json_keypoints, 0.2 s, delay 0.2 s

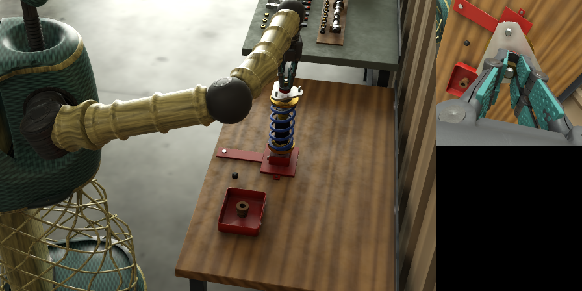R 794 2 344, 0 0 -100, 99 -16 0, 15. Base. Camera 279 -1698 1490, 13 77 -63, 98 -17 0
{"arm": {"points": [794.7, 1.7, 463.5, 777.1, 4.5, 343.6, 811.6, -1.0, 343.5]}, "base": [0.0, 0.0, 0.000]}

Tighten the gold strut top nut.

{"arm": {"points": [794.1, 1.6, 464.4, 788.1, 10.0, 344.4, 799.1, -6.7, 344.4]}, "base": [0.1, 0.0, 0.000]}
